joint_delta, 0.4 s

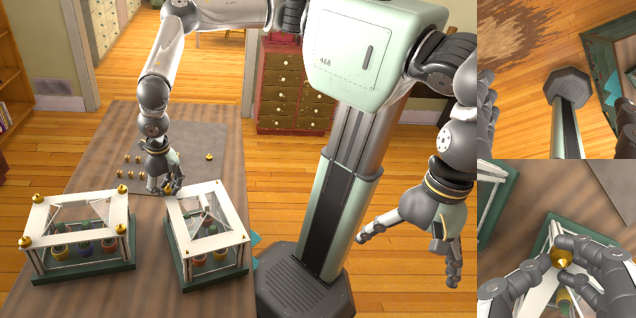R joints 91 28 -112 79 -72 9 -48, 576 -202 167, -8 0 -100, -99 -15 8, 20, tips 0 -14 143, 23 7 143, 0 24 148, -23 7 143. L joints 145 60 -140 116 -80 22 -110, 449 383 377, -1 0 -100, 40 -92 0, 126, tips 0 76 145, 23 -74 147, 0 -74 147, -23 -74 147. Torso joints 924. Base. Camera 931 440 847, -56 -56 -61, -74 67 6

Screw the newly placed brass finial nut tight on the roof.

R491519516508504495761485t500512495i500499501m500479494r500499500 L500500500500500500500500 B500500500
